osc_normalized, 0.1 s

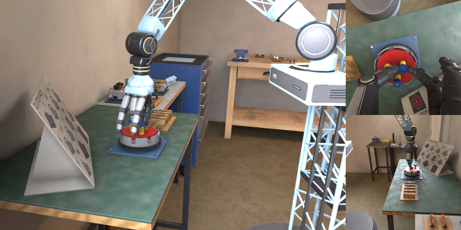R 694 42 966, -1 0 -100, 50 87 -1, 21, tips 0 -25 176, 30 99 175, 0 19 177, -30 96 176. Base. Camera 664 1191 1353, -7 -95 -30, -100 6 3

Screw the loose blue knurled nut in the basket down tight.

[0.003, -0.001, 0.003, 0.007, -0.003, -0.057, 0.92, 0.000, 0.000, 0.000, 0.000, 0.000, 0.000, 0.000, 0.000, 0.000, 0.000, 0.000, 0.000, 0.000, 0.000, 0.000]
